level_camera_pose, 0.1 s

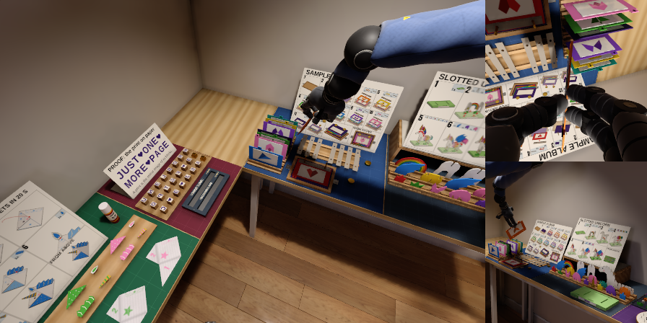R 262 524 690, 4 80 60, -82 -32 48, 0, tips 0 -9 176, 15 10 178, -15 9 178. Base. Camera 1588, 0 75 66, 100 0 0
R566631423504580560418468548000t500500500i500500500m500500500 B500500500

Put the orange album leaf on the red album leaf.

R568633417506571570406481528000t500524487i500481491m500480490
